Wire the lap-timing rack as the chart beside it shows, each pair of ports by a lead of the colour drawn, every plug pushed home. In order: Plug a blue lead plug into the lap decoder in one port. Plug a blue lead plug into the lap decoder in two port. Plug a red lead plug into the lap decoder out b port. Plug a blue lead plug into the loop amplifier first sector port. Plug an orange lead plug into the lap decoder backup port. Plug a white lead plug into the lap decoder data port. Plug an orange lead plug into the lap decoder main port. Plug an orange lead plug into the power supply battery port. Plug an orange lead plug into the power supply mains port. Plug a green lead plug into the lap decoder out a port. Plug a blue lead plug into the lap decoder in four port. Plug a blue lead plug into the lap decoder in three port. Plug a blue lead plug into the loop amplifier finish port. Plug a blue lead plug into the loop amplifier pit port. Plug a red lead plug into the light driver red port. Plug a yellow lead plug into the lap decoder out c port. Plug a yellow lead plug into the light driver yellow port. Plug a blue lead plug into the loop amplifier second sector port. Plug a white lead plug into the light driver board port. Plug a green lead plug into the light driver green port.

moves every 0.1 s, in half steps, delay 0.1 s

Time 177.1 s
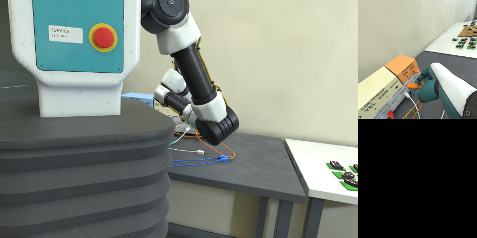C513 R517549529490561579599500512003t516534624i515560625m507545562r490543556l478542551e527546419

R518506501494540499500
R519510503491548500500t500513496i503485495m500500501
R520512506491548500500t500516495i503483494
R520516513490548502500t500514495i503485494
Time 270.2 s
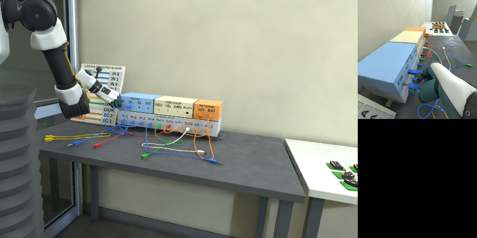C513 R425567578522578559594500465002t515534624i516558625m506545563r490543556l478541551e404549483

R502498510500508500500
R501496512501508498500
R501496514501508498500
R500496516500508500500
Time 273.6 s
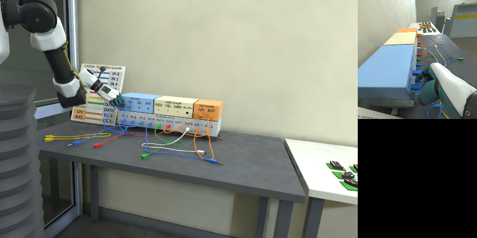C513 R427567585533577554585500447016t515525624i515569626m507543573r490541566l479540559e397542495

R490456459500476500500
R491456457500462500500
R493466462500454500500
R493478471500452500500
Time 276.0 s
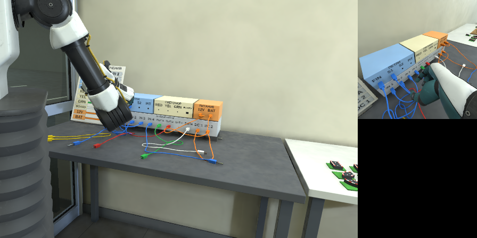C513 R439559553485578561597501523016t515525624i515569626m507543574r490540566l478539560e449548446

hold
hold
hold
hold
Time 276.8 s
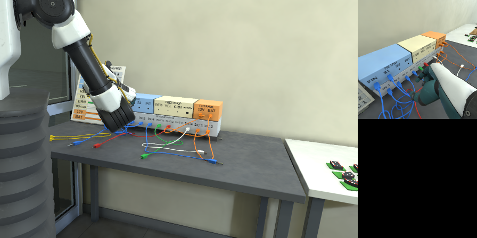C513 R442559550485578561597501523016t515525624i515569626m507543574r490540566l478539560e451548444

R476512489500474500500
R457524479500450500500
R451528474500438500500
R448524474500436500500
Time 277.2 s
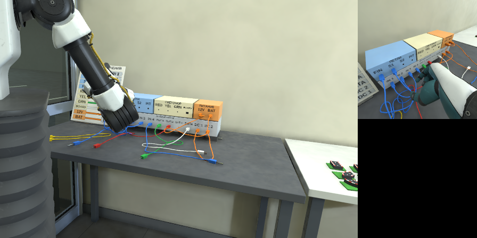C513 R438561549478578559594500534016t515525624i515569626m507543574r490540566l478539560e456546439

R443520476498436499500
R435518481498436499500
R433516485499436497500
R433514485499436497500
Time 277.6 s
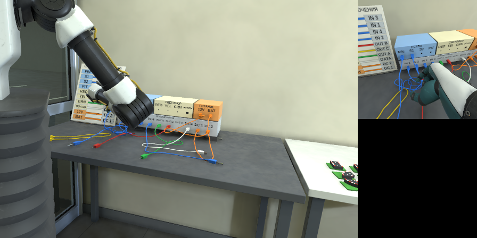C513 R425567543453579540565500576016t515525624i515569626m507543574r490540566l478539560e467540433

R435516481499436497500
R438520480498436499500
R445526475500436500500
R453532468500436500500
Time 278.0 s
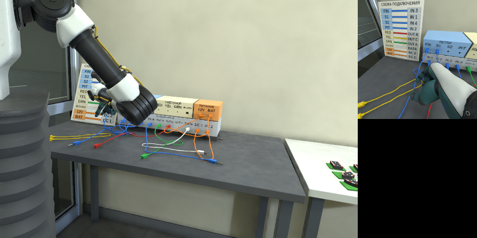C513 R411571539442580515526500597016t515525624i515569626m507543574r490540566l478539560e469538435

R465544459500436500500
R474550455501436503500
R484556449500438504500
R490556447498442504500
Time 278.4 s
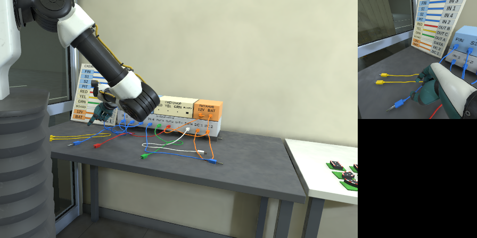C513 R404581530441580488480500598016t515525624i515569626m507543574r490540566l478539560e471536438

R494534465499462502500
hold
R499498497500496500500
R498498499
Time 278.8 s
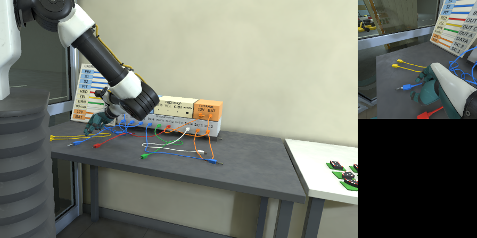C513 R403588522445579472454500589016t515525624i515569626m507543574r490540566l478539560e470536441

hold
R496498500500498500500
R486504501500484500500
R476512503500468500500
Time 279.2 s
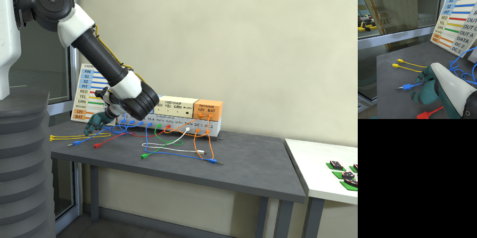C513 R403588522445579471454500589016t515525624i515569626m507543574r490540566l478539560e470536441

R469516504500458500500
R467516503500456500500
R467514503500456500500
R470516500501460498500
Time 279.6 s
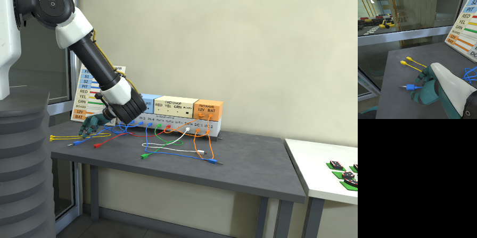C513 R398592522455579458432500573016t515525624i515569626m507543574r490540566l478539560e458542449

R476520494501474498500
R485526490
R493524492
R496520495
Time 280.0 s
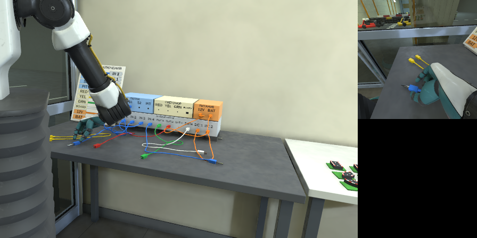C513 R393596521464579450419500558016t515525624i515569626m507543574r490540566l478539560e446546456

R499510497
R499502497
hold
hold
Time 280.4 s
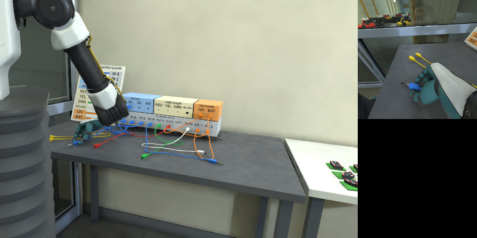C513 R393600521464579450419500559015t516525624i515569626m507543574r490540566l478539560e445546455

Rt499504500i500494500
hold
Rt499505500i500494500
Rt500504500i501494500
Rt500504500i501494500
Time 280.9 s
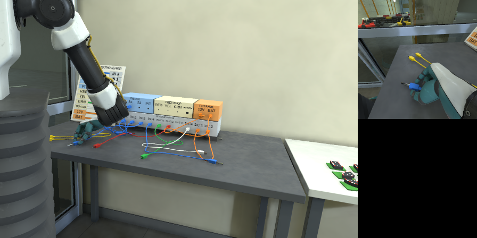C513 R393600521464579450419500559009t516529624i515563626m507543574r490540566l478539560e445547455

Rt500504500i501493500
Rt499501499i500498499
Rt500507498i501493497m500501499r500500499l501500499
Rt500513496i502487495m500500497r500500497l501500497
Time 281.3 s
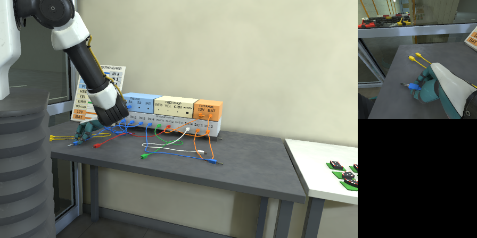C513 R393600521464579450419500559005t516531625i516559626m507543574r490540566l478539560e445547455

R498498499t500512497i502489497
Rt500510497i501492497m500500497r500500497l501500497
Rt500508498i501493498m500500497r500500497
Rt500507498i501494498m500500497l500500498
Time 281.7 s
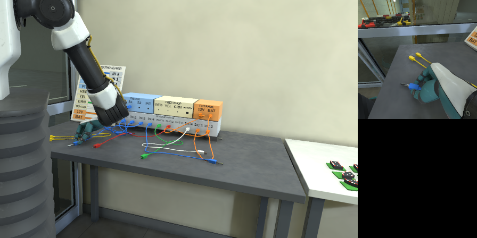C513 R393600521464579450419500559004t516532624i516558626m507543571r490540563l479540556e445547455

Rm500500497r500500497l500500498
Rm500500497l500500498
Rt499507498m500500497r500501498l500501498
Rm500501498
R497498501m500501498l500501499
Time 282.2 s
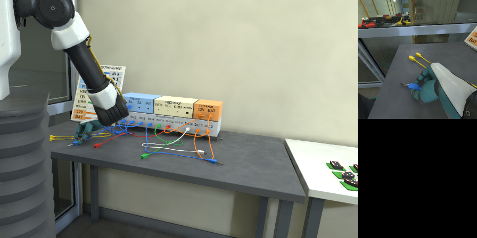C513 R393600521464579450419500559004t516532624i516558626m507544566r490540559l478540553e445547455

Rr500501499
hold
hold
R500468500t500512497i501488496r500501500
